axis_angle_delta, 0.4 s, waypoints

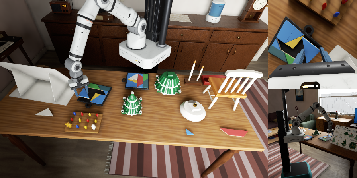R 620 36 61, 1 1 -100, 96 -30 1, 54. Base. Camera 890 721 774, -53 -47 -71, -68 74 2

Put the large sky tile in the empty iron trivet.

position: 0.0 -0.4 -1.9; rotation: -0.97 0.19 -0.12 0.3; gripper: 4.4
base: 0.1 0.0 0.0
